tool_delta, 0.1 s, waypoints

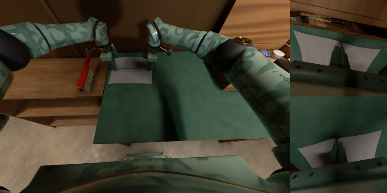R 23 424 443, -11 99 -1, -1 -1 -100, 2. L -182 424 445, 10 99 -1, 2 1 100, 4. Base. Head -3 60. Camera 1198, 0 87 50, 100 0 0

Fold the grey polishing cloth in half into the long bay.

R501503504498501501498 L501499504501501500503 B500501500 E500500
